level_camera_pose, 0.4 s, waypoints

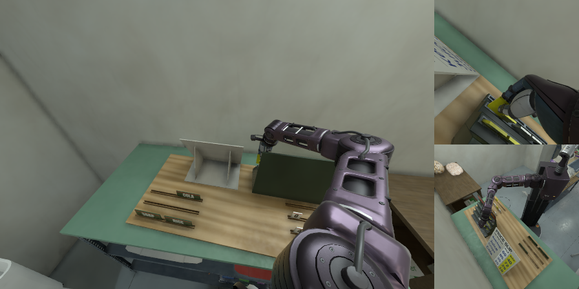R 220 502 528, -6 97 -23, 19 24 95, 0, tips 13 33 105, 20 45 106, 6 45 105, -9 36 47, -18 35 43. Base. Camera 682, 0 63 78, 100 0 0
R555625382494597477519524595000t500500500i500500500m500500500r500500500l500500500 B500500500

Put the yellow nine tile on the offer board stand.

R557633381495597474523526594000t500511496i499494498m499495497r500499500l501499501
